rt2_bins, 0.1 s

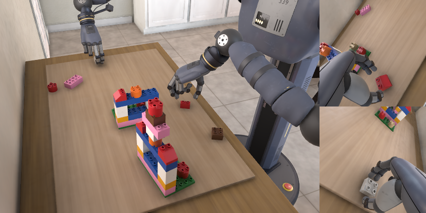R 499 -499 29, 0 0 -100, 26 97 0, 44, tips 15 17 124, 24 76 125, 6 77 125, -10 40 66, -21 39 59. L 400 -57 59, 0 0 -100, -72 69 0, 44, tips 15 -17 124, 23 -76 125, 6 -76 125, -10 -40 66, -21 -39 59. Base. Camera 902 474 576, -47 -63 -62, -81 59 1

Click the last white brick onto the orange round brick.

0 128 128 128 128 128 128 158 128 130 128 128 126 128 128 126 128 128 128 128 128 128 128 128 128 128 128 128 128 139 128 128 128 128 128 128 128 128 128 128 128 128 128 128 128 128 128 128
